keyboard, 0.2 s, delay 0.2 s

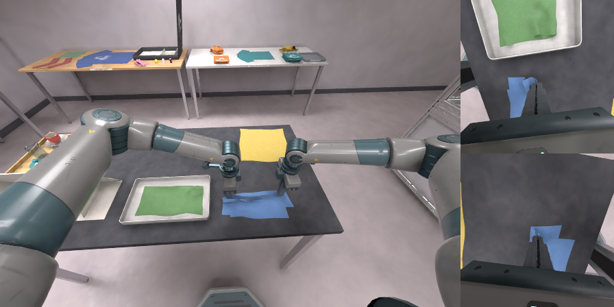R 223 659 402, 0 100 0, 6 0 -100, 3. L -5 658 389, 0 100 1, -5 -1 100, 2. Base. Camera 684, 0 71 70, 100 0 0

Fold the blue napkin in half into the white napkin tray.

R> z27
